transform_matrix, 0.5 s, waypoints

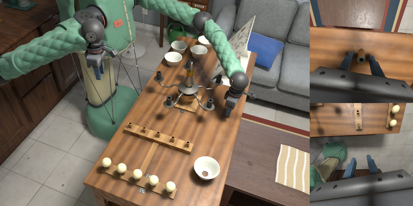R 468 -579 351, 0 0 -100, 34 -94 0, 32. L 971 -187 50, 0 0 -100, 0 -100 0, 48. Camera 1131 -1228 1101, -36 60 -72, 85 52 1
right matrix: 0.939 0.343 -0.002 0.468 0.343 -0.939 0.002 -0.579 -0.001 -0.002 -1.000 0.351; gripper: 0.032
left matrix: 1.000 0.001 -0.001 0.971 0.001 -1.000 0.000 -0.187 -0.001 0.000 -1.000 0.050; gripper: 0.048

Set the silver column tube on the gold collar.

right matrix: 0.939 0.343 -0.002 0.468 0.343 -0.939 0.002 -0.578 -0.001 -0.002 -1.000 0.352
left matrix: 1.000 0.000 -0.001 0.970 0.000 -1.000 -0.001 -0.186 -0.001 0.001 -1.000 0.035
